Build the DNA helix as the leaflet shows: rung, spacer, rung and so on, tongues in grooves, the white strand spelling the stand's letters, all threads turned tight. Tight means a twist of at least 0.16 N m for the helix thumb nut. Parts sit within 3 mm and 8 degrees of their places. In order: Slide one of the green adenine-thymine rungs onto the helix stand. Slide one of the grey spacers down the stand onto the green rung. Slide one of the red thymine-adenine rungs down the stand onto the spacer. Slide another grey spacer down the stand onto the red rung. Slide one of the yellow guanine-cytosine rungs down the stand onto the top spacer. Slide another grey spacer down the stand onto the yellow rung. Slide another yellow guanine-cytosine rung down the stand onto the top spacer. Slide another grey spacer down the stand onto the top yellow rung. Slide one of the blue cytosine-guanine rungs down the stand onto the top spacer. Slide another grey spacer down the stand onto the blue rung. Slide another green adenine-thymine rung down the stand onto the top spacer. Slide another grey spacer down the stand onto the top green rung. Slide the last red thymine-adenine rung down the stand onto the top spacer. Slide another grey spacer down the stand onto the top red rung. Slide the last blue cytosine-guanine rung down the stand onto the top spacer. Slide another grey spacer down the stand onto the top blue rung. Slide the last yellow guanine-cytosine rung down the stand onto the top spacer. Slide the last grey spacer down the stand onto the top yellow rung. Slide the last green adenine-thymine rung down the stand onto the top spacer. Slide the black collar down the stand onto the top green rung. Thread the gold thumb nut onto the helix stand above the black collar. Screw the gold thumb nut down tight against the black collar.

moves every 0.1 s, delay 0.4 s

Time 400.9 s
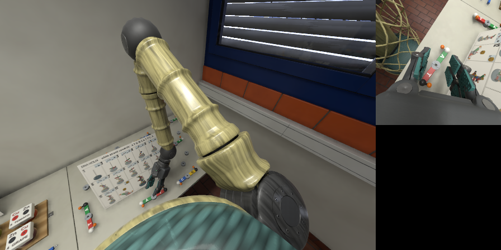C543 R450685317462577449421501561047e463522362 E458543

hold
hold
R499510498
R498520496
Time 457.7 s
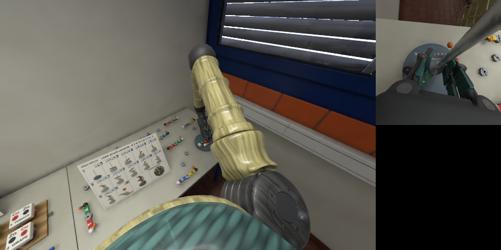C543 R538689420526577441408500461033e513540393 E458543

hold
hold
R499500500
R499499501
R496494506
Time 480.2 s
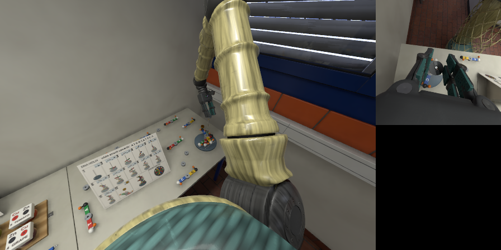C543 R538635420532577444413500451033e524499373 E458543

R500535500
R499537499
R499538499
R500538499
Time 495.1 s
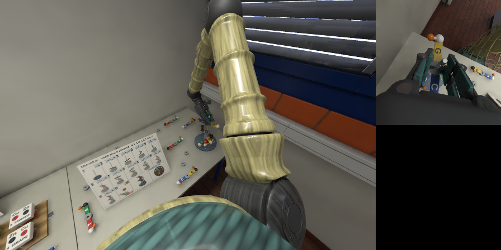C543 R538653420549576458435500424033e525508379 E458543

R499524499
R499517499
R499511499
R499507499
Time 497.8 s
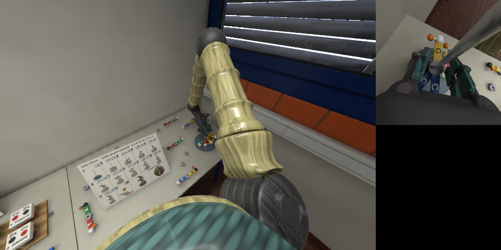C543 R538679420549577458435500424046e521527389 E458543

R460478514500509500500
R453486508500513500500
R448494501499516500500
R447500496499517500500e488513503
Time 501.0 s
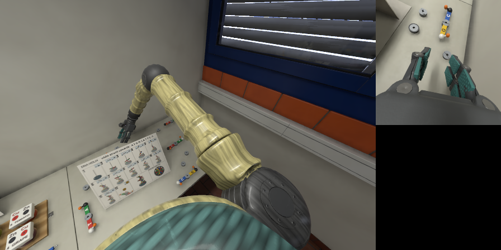C543 R370687408450577460439501579046e463558375 E458543

R495506498
R498502499
R499500500
hold
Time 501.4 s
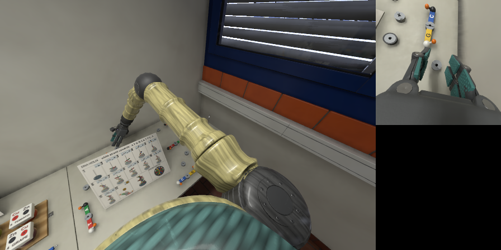C543 R360692406445577466448501585046e458562373 E458543

R500500499500501500500
hold
hold
R498505499
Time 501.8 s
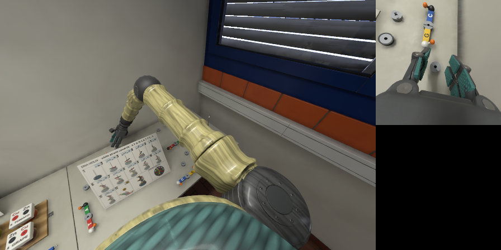C543 R358694406445577466448500585046e457564373 E458543

R494513498
R493519497
R496519498
R498514499
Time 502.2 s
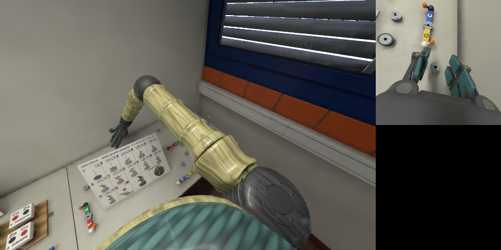C543 R358694405445577467449500586046e457564373 E458543

R500511499
R500507500
R500506500
hold
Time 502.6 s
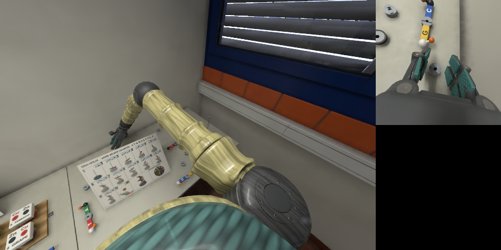C543 R356700405445577467448500586046e456571372 E458543

hold
hold
hold
R500500500500500500460
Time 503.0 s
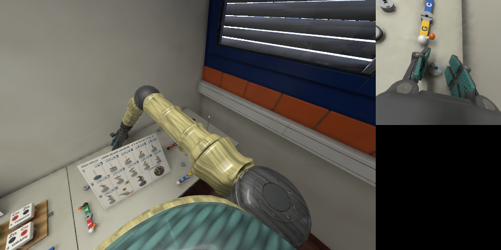C543 R356705405445577467449500586046e455575372 E458543

R500500500500500500460
R500500499500500500460
R500500499500500500468
hold
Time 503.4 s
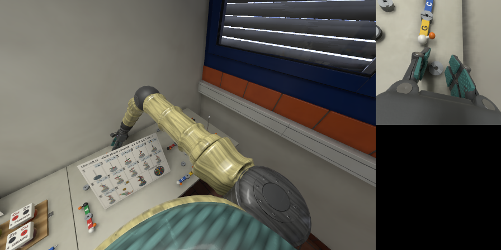C543 R356704405445577467449500586046e455575372 E458543

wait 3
R500500500
hold
hold
R500494500
R500487500
R501475500500499500500
R504466500500497500500
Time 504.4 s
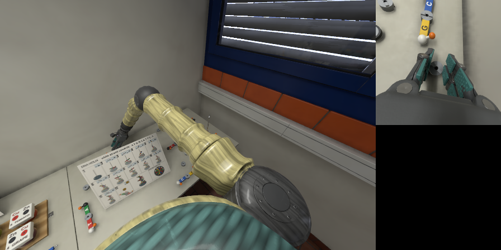C543 R356705405445576467449500586031e455575372 E458543

R513457501500493500500
R523455501500488499500
R531456502500486499500
R537460503500486500500
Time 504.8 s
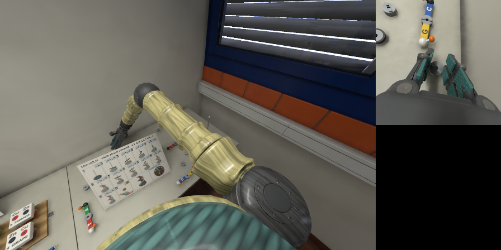C543 R356699404445576467448500586031e456570372 E458543

R542464504499487500500
R545467504499486499500
R546469504500486499500
R546470504500486499500
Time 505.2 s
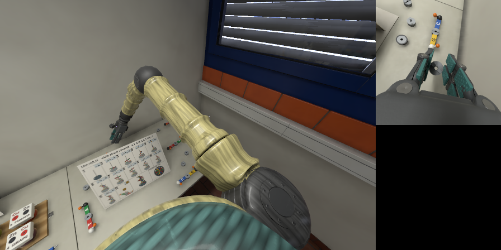C543 R367678405451577459435499576031e464549375 E458543

R548472504499486499500
R549474504499486499500
R550476504499486499500
R550477505500486499500
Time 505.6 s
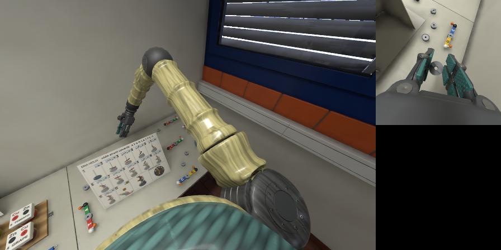C543 R386664407460577450422499562031e475535377 E458543

R550477504500486499500
R551477505500486499500
R552479505499486499500
R552480505499486499500
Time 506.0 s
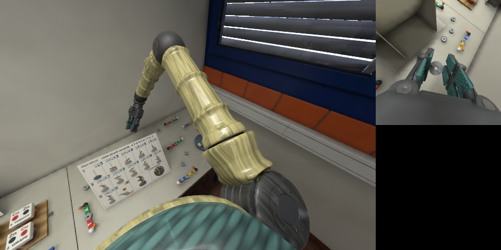C543 R407653409471577443411499545031e487525378 E458543

R552481505500486499500
R553481504500486499500
R553482504500486499500
R553483505500486499500
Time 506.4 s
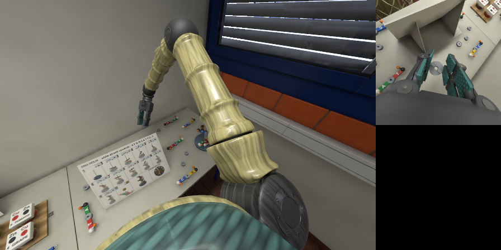C543 R426645410481577439404499529031e495518378 E458543

R554484506500486499500
R554485506499486499500
R554485505499487499500
R554486505500487499500
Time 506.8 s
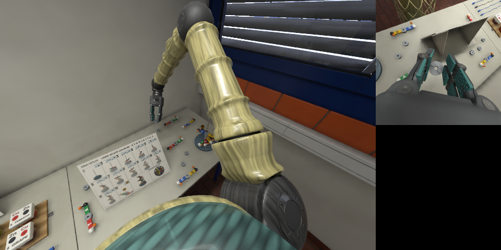C543 R452636412494577436400499508031e509509377 E458543

R554487505500486499500
R555488505500486499500
R555490505500486498500
R555491506500486499500
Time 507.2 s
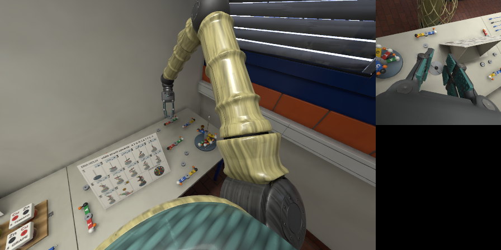C543 R472630414505577436400499491031e517505376 E458543

R555493506500486499500
R555494506500486499500
R555496505500487499500
R554499505501487499500
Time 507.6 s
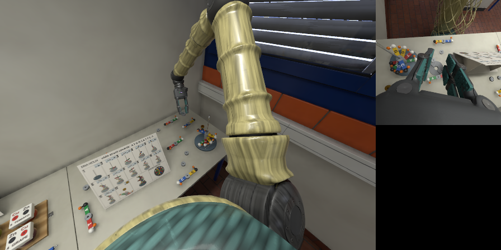C543 R499625417519577439405499469031e531498373 E458543

R547503505501489499500e520498497
R538506504500492499500e516502500
R525509503500495499500e509504502
R514509502e504504504
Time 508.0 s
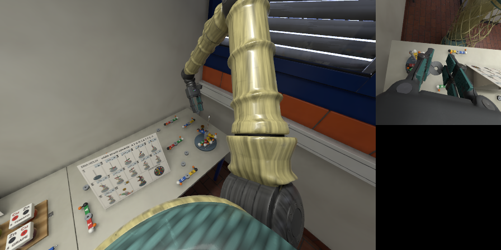C543 R522623419530577444413499452031e541495371 E458543

R507507500e501503503
R504504500e500503502
R502502499e500502501
R500501499e500501501
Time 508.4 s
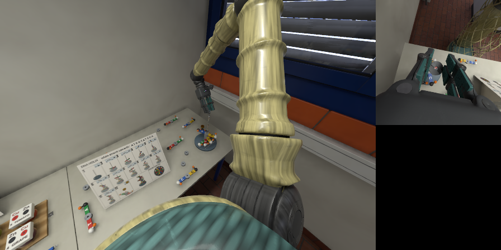C543 R536626420536577447418499443031e546496371 E458543

Re500501501
hold
R500499500
hold
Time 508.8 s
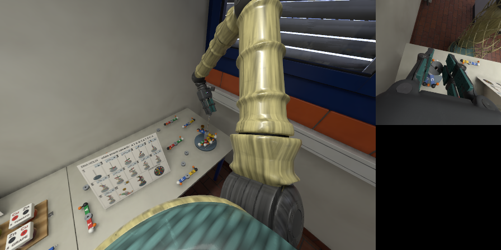C543 R538628421537577447418500443031e546497372 E458543

hold
hold
hold
hold
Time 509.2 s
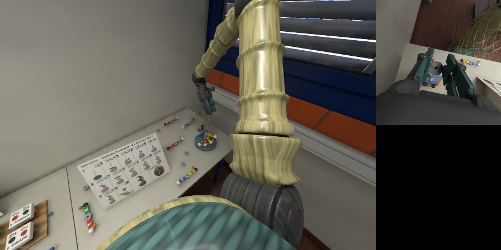C543 R538628421537577447418500443031e546497372 E458543

R499499499
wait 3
R499500498
R499501496500501500500
R500502496500502500500
R500503498
R500505499
R499506500
R499505500
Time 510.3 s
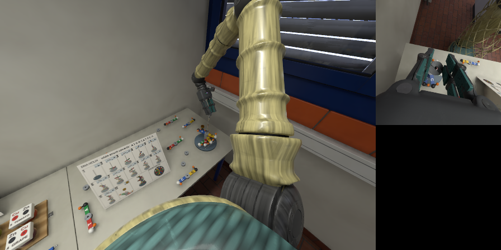C543 R538629420536577447417500444031e547497372 E458543

R499504499
hold
hold
hold
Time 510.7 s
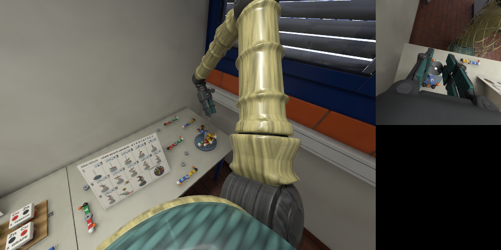C543 R538631420536577447417500444031e546498373 E458543

R500503499
R501507499
R500509499
R500509500
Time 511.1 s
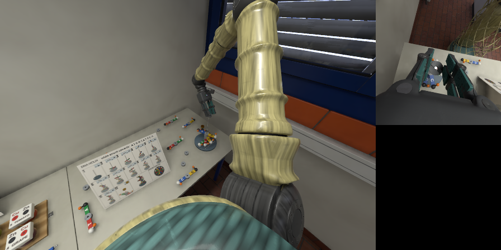C543 R538632420536577447417500444031e546499373 E458543

R500511500
R499515499e500510507
R499521499e499513510
R500526500e497517512
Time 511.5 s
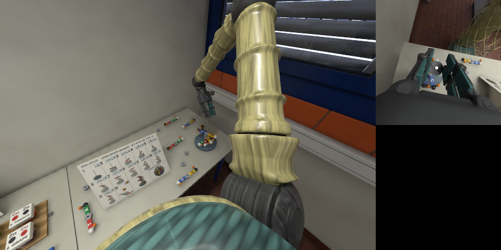C543 R538636420536577446417500444031e545501375 E458543

R500530500e496519513
R500532499e496521513
R499533499e495522513
R500533499e496523513
